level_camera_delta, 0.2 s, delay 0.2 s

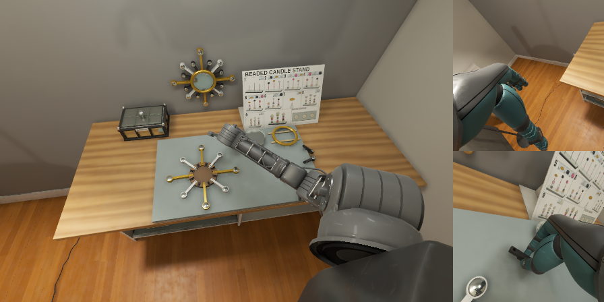R 42 766 590, 0 100 0, 45 0 89, 0, tips 15 36 125, 16 57 125, 6 44 69, -10 40 61. L -404 372 -37, 0 100 0, 93 0 -38, 96, tips 15 12 123, 21 -106 124, 4 -106 125, -13 -107 122. Base. Head -68 54. Camera 815, 0 81 59, 100 0 0

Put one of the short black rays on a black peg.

R481475453495495500500t501507498i501493498m500500497r500501497 L500500500 B500500500
